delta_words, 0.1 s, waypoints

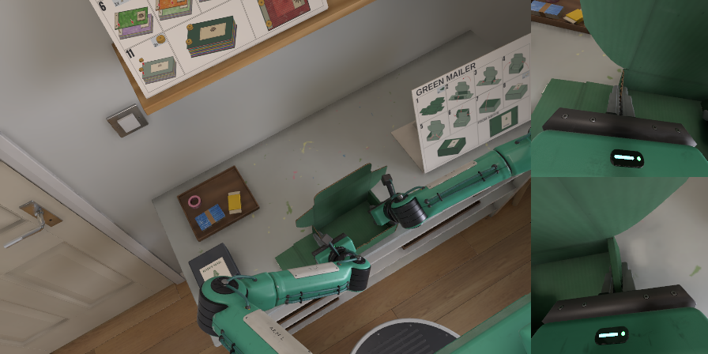R 188 1167 511, -26 85 46, 87 0 50, 10. L 2 1144 414, -41 58 71, 86 0 50, 3. Base. Camera 1186, -12 87 48, 99 14 0

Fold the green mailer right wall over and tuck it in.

R left 2 down 13 away 1 tipaway 1 tipleft 1 close 3 L down 6 away 1 tipaway 0 open 8 B500500500
